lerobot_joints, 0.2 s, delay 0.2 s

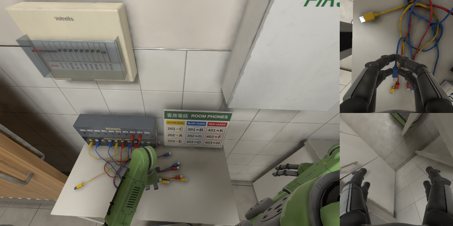R joints 66 -12 56 72 112 157 6, 242 -561 981, 0 0 -100, 77 64 0, 126, tips 18 -74 147, 18 74 147, -18 74 147, -18 -74 147. L joints -29 -29 43 96 125 142 -19, 338 55 909, 0 -1 -100, 99 13 0, 0, tips 19 3 147, 18 -6 148, -18 -14 146, -18 10 146. Torso joints 805. Base. Camera 109 -9 1650, 66 -7 -75, -11 -99 0
{"right_j1.pos": 66.3, "right_j2.pos": -11.9, "right_j3.pos": 55.7, "right_j4.pos": 72.4, "right_j5.pos": 112.4, "right_j6.pos": 157.0, "right_j7.pos": 6.1, "right_grip.pos": 100, "right_thumb_x.pos": 18.4, "right_thumb_y.pos": -73.8, "right_thumb_z.pos": 146.7, "right_index_x.pos": 18.4, "right_index_y.pos": 73.7, "right_index_z.pos": 146.7, "right_middle_x.pos": -18.4, "right_middle_y.pos": 73.7, "right_middle_z.pos": 146.7, "right_ring_x.pos": -18.4, "right_ring_y.pos": -73.7, "right_ring_z.pos": 146.7, "left_j1.pos": -28.6, "left_j2.pos": -29.1, "left_j3.pos": 43.1, "left_j4.pos": 96.1, "left_j5.pos": 125.1, "left_j6.pos": 141.7, "left_j7.pos": -19.0, "left_grip.pos": 0, "left_thumb_x.pos": 18.6, "left_thumb_y.pos": 2.9, "left_thumb_z.pos": 146.5, "left_index_x.pos": 18.4, "left_index_y.pos": -6.2, "left_index_z.pos": 147.9, "left_middle_x.pos": -18.4, "left_middle_y.pos": -13.9, "left_middle_z.pos": 146.1, "left_ring_x.pos": -18.4, "left_ring_y.pos": 10.1, "left_ring_z.pos": 146.2, "t1.pos": 805.5, "forward.pos": 0.0, "left.pos": 0.0, "turn_left.pos": 0.0}

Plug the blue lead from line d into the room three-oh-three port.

{"right_j1.pos": 66.2, "right_j2.pos": -11.9, "right_j3.pos": 55.6, "right_j4.pos": 72.5, "right_j5.pos": 112.4, "right_j6.pos": 157.0, "right_j7.pos": 6.2, "right_grip.pos": 100, "right_thumb_x.pos": 18.4, "right_thumb_y.pos": -73.8, "right_thumb_z.pos": 146.7, "right_index_x.pos": 18.4, "right_index_y.pos": 73.6, "right_index_z.pos": 146.7, "right_middle_x.pos": -18.4, "right_middle_y.pos": 73.6, "right_middle_z.pos": 146.7, "right_ring_x.pos": -18.4, "right_ring_y.pos": -73.6, "right_ring_z.pos": 146.7, "left_j1.pos": -14.9, "left_j2.pos": -29.9, "left_j3.pos": 46.5, "left_j4.pos": 96.0, "left_j5.pos": 119.1, "left_j6.pos": 148.8, "left_j7.pos": -12.5, "left_grip.pos": 0, "left_thumb_x.pos": 18.5, "left_thumb_y.pos": -27.9, "left_thumb_z.pos": 124.4, "left_index_x.pos": 18.4, "left_index_y.pos": 38.7, "left_index_z.pos": 111.3, "left_middle_x.pos": -18.4, "left_middle_y.pos": 29.0, "left_middle_z.pos": 116.7, "left_ring_x.pos": -18.4, "left_ring_y.pos": -31.9, "left_ring_z.pos": 116.1, "t1.pos": 805.5, "forward.pos": -0.1, "left.pos": 0.0, "turn_left.pos": 0.0}
